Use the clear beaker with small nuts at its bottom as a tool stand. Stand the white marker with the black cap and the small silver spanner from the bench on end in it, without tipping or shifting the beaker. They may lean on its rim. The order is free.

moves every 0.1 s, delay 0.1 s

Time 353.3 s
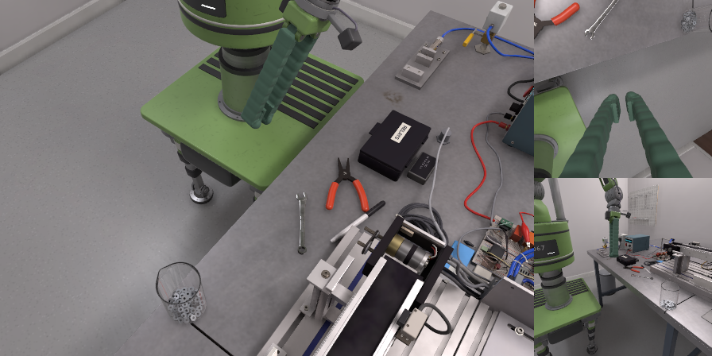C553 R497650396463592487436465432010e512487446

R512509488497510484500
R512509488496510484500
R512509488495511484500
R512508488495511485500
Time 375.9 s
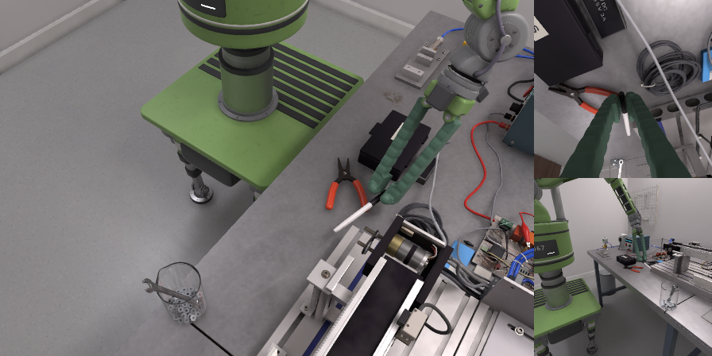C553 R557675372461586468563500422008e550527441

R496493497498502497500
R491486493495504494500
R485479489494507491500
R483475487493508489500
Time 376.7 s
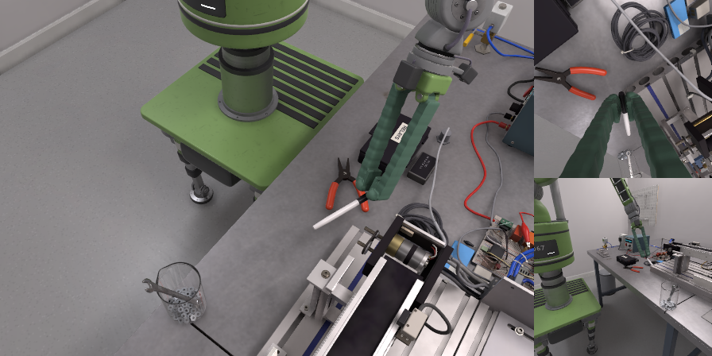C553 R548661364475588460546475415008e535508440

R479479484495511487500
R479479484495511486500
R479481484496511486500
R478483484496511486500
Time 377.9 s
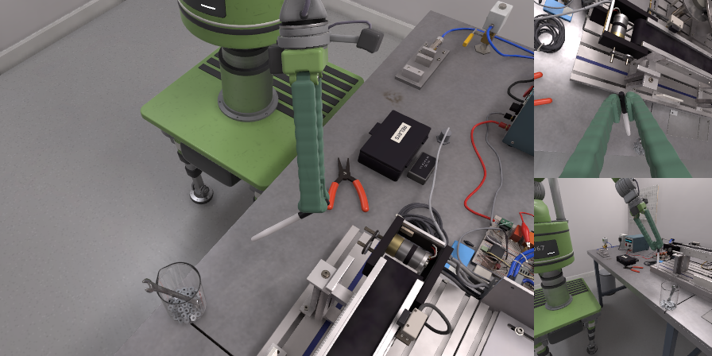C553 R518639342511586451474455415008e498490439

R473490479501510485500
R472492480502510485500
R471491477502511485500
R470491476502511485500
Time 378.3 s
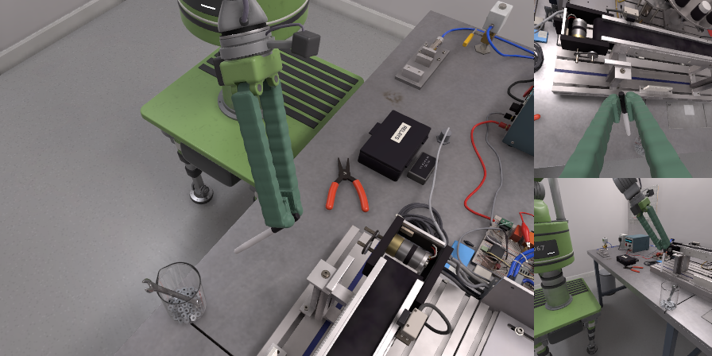C553 R505635332524583449448467421008e483492435

R468492476503510485500
R466492475503510485500
R465492475504509485500
R467491475504508486500
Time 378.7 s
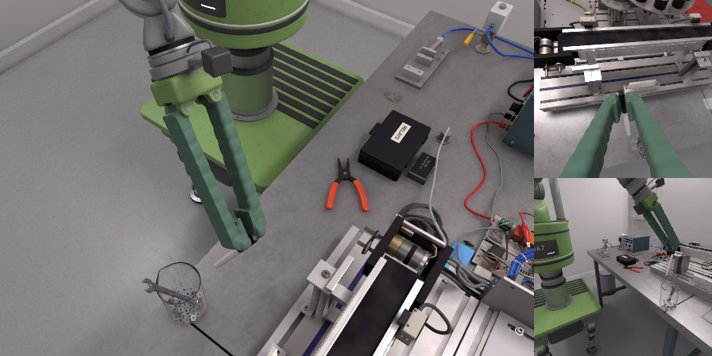C553 R491632321534579450431485429008e470499430

R472493479504506489500
R480495485503505492500
R490497492
hold
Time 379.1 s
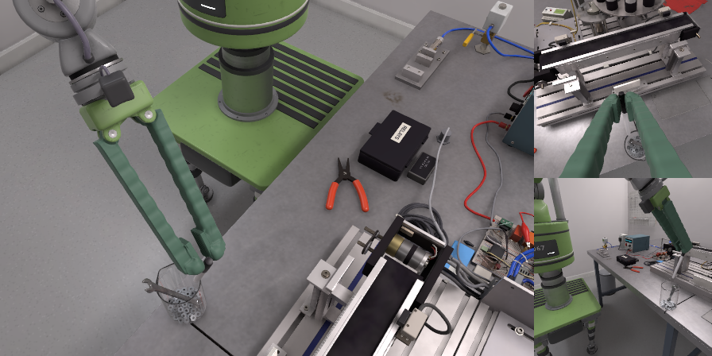C553 R481629314542577452425500434008e463505427

R500500500
hold
R500500500
hold
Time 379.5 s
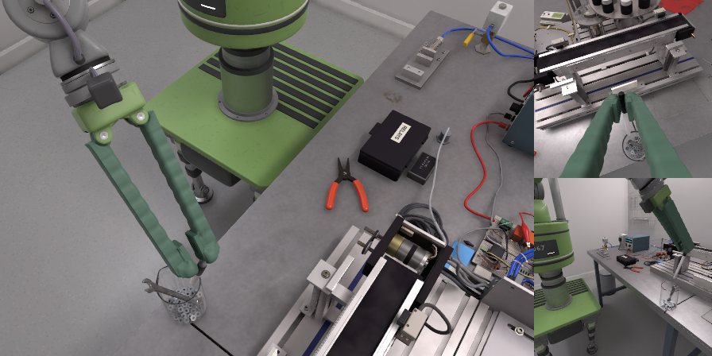C553 R480629313542577451424500435008e463505427

hold
hold
hold
hold
hold
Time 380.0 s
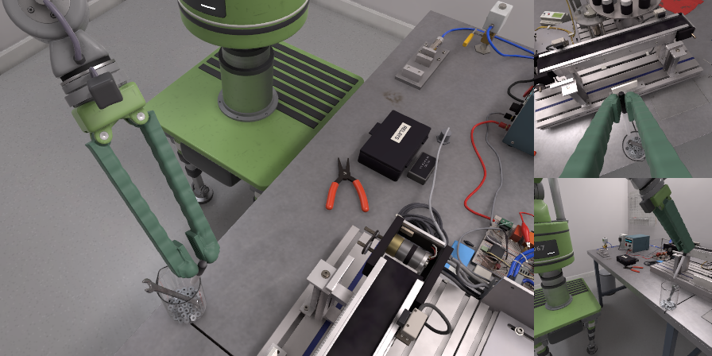C553 R480629313542577451424500435008e463505427

hold
R498507502
R496515504
R495523506
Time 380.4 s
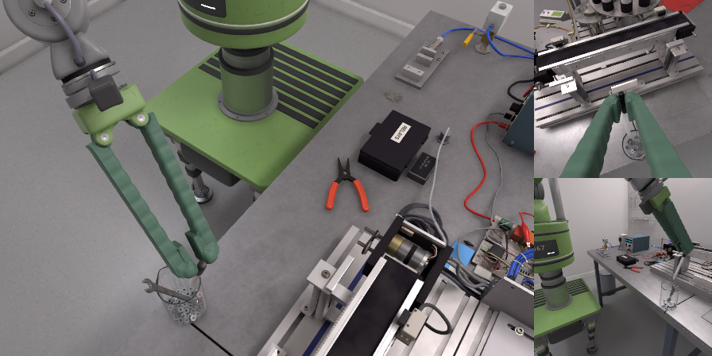C553 R480631314542577451424500435008e462505427

R494528508
R492532509
R491533509
R492531509
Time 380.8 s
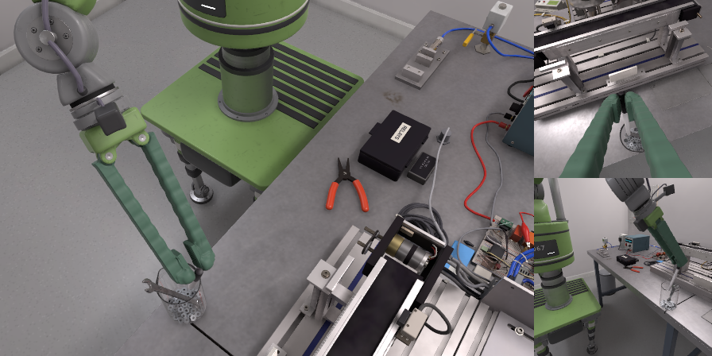C553 R477643317542576451424500435008e460511424

R494527508
R496520506
R497513504
hold
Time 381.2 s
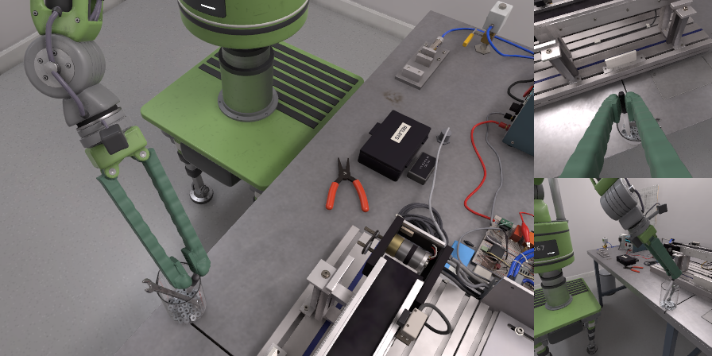C553 R474654320542576451424500435008e457517422

R499502501
R500500500
hold
hold
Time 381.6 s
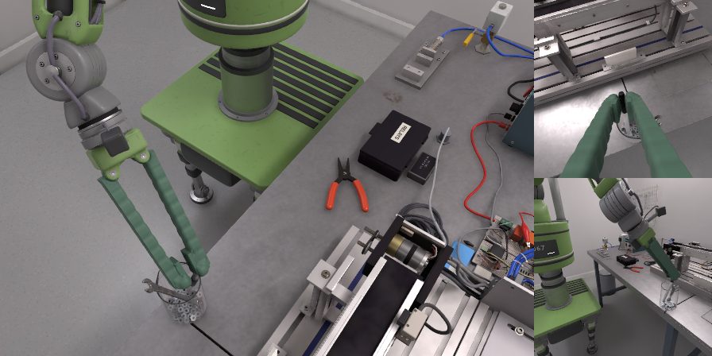C553 R474655321542577451424500435008e456518421

hold
R500500500500500500512
hold
hold
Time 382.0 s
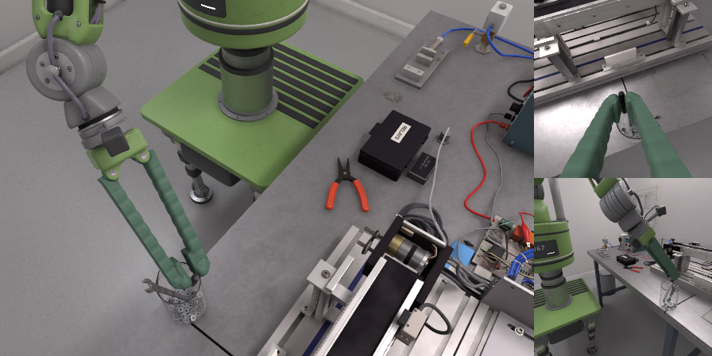C553 R474655321542577451424500435008e456518421

hold
hold
hold
R499496501
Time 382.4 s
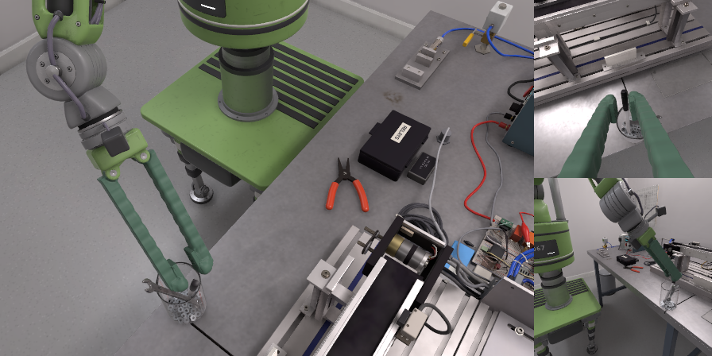C553 R474655321542577451424500435020e456518421

R496489504
R493481508
R491474511
R490467512501500500540
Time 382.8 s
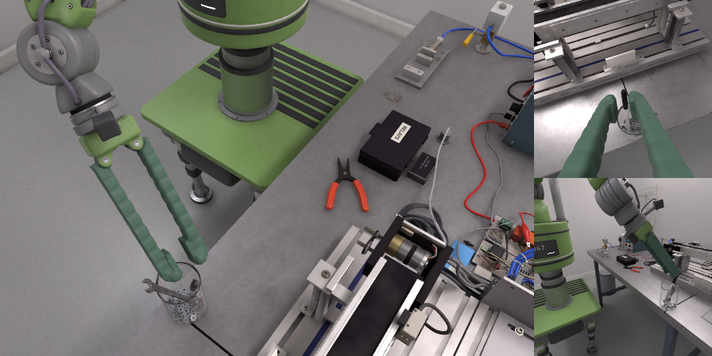C553 R472649323542576451424499435020e456514424

R489463514501500500540
R488463515500499500540
R489466514500499499540
R491472511501499499540
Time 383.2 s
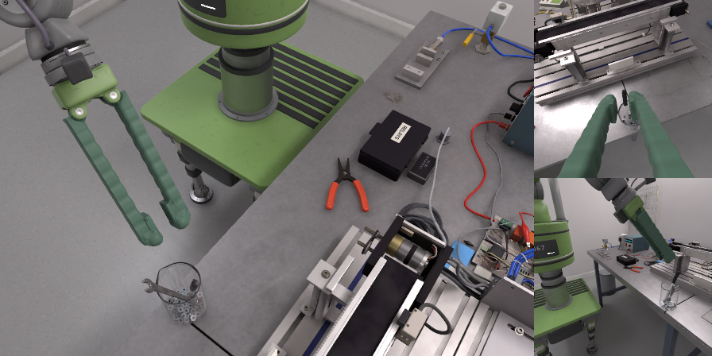C553 R467633329541576450424499435020e455502432

R493479508501500500540
R495486505501500500540
R498494503501500500540
R500499501500499500540
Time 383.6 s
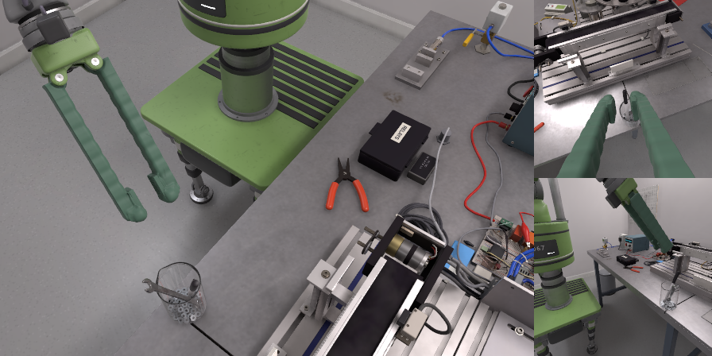C553 R464625332542577451424500435034e454494438

R501501500500499500540
R500501500500500500537
hold
hold
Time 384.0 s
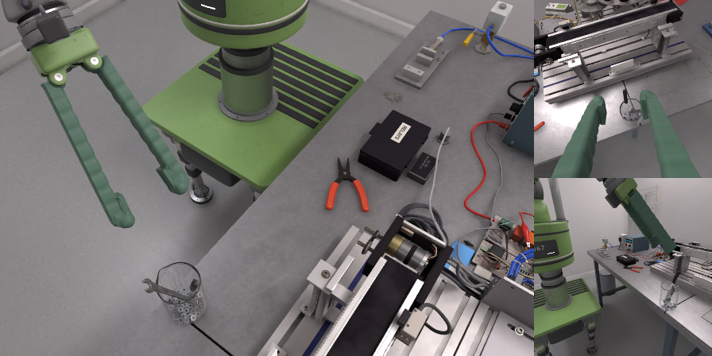C553 R464625332542577451424500435070e454495438

hold
hold
hold
hold
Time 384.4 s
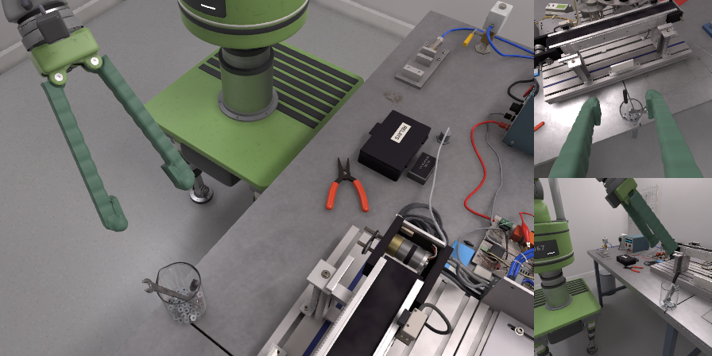C553 R464625332542577451424500435080e454495438

hold
hold
hold
hold
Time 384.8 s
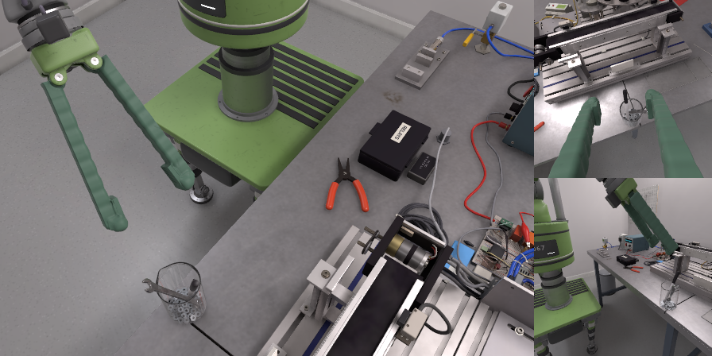C553 R464625332542577451424500435080e454495438

hold
hold
hold
hold
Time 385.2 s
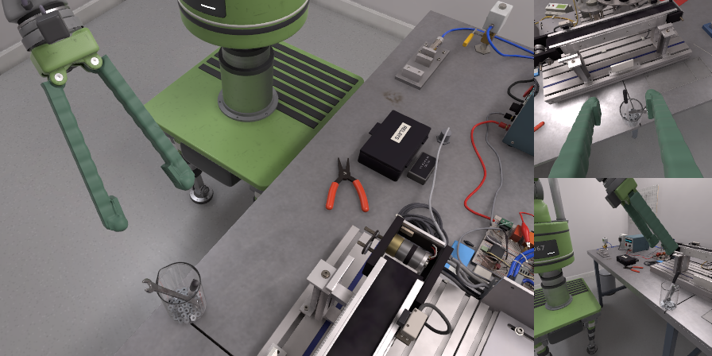C553 R464625332542577451424500435080e454495438

done
